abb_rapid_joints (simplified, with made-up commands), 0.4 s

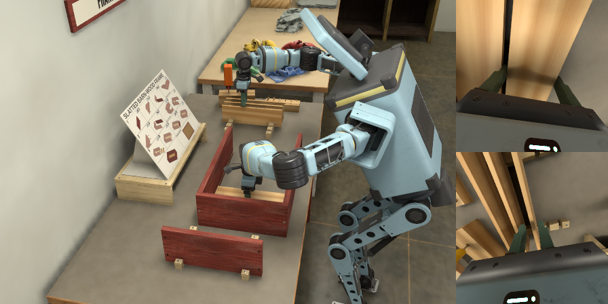R joints 121 21 -88 55 89 -93 -155, 663 -196 129, 0 0 -100, -16 99 0, 24. L joints 132 68 -122 119 -97 69 61, 430 344 20, 2 0 -100, 17 -98 0, 91. Torso joints 369. Base. Camera -59 1610 1117, 35 -76 -55, -92 -39 -3
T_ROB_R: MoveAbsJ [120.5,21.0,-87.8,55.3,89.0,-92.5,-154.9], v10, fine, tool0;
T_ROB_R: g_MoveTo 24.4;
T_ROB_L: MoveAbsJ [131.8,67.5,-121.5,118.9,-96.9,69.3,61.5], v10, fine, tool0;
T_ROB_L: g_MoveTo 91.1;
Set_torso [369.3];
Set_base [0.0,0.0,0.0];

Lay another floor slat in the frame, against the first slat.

T_ROB_R: MoveAbsJ [120.6,21.1,-87.8,55.5,89.0,-92.5,-154.8], v10, fine, tool0;
T_ROB_L: MoveAbsJ [131.9,68.0,-121.5,118.8,-96.6,69.8,60.8], v20, fine, tool0;
T_ROB_L: g_MoveTo 77.0;
Set_base [0.0,-0.1,0.0];
